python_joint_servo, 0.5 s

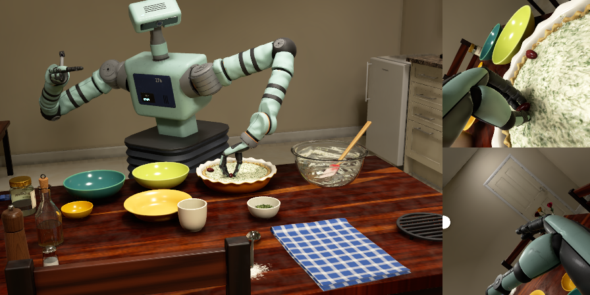R joints 45 52 -11 132 68 -36 123, 469 -73 1167, -4 98 17, 100 3 1, 81, tips 13 -10 103, 18 89 104, 3 90 105. L joints 79 131 -122 124 -19 32 45, 269 436 818, 18 0 -98, -54 84 -9, 10, tips 11 -26 104, 18 -48 106, 4 -49 105. Torso joints 182. Camera 1725 1348 1405, -81 -52 -28, -54 84 -3
right.servo_j([0.785, 0.916, -0.192, 2.300, 1.188, -0.624, 2.145])
right.gripper.move(0.081)
right.move_thumb(0.013, -0.010, 0.103)
right.move_index(0.018, 0.089, 0.104)
right.move_middle(0.003, 0.090, 0.105)
left.servo_j([1.381, 2.287, -2.121, 2.169, -0.337, 0.566, 0.784])
left.gripper.move(0.010)
left.move_thumb(0.011, -0.026, 0.104)
left.move_index(0.018, -0.048, 0.106)
left.move_middle(0.004, -0.049, 0.105)
torso.move(0.182)

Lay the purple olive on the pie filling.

right.servo_j([0.785, 0.915, -0.192, 2.300, 1.187, -0.626, 2.147])
left.servo_j([1.381, 2.286, -2.121, 2.169, -0.337, 0.566, 0.782])
left.gripper.move(0.025)
left.move_thumb(0.012, -0.018, 0.104)
left.move_index(0.017, -0.057, 0.106)
left.move_middle(0.004, -0.057, 0.105)
